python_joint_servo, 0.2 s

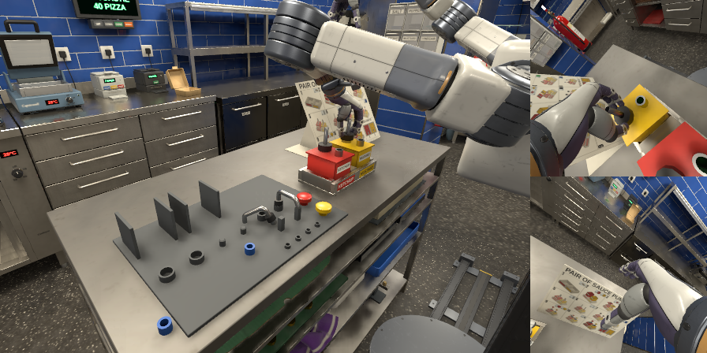R joints 113 24 -69 72 -107 101 -136, 623 -124 445, 0 0 -100, 100 0 0, 96, tips 15 -12 123, 21 106 124, 4 106 125, -13 107 122, -28 104 102. L joints 110 30 -113 101 133 -46 -50, 468 8 137, 0 0 -100, 19 98 0, 32, tips 15 -23 124, 25 -71 125, 6 -70 124, -10 -41 58, -22 -41 53. Torso joints 660. Base. Camera -23 786 421, 67 -59 -45, -66 -75 0
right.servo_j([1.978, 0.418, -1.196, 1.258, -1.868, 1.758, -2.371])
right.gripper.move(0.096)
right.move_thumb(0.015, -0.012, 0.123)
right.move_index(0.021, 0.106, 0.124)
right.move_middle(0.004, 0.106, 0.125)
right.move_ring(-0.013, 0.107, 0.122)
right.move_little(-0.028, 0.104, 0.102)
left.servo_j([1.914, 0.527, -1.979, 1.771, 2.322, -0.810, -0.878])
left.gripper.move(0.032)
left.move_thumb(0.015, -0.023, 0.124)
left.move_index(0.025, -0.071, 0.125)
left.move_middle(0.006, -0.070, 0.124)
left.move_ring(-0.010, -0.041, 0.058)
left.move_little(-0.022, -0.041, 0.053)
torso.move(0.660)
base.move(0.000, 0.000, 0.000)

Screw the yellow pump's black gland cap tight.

left.servo_j([1.780, 0.421, -1.844, 1.549, 2.412, -1.212, -1.393])
left.gripper.move(0.017)
left.move_thumb(0.018, -0.048, 0.117)
left.move_index(0.023, -0.058, 0.122)
left.move_middle(0.006, -0.060, 0.121)
left.move_ring(-0.010, -0.042, 0.056)
left.move_little(-0.022, -0.042, 0.051)
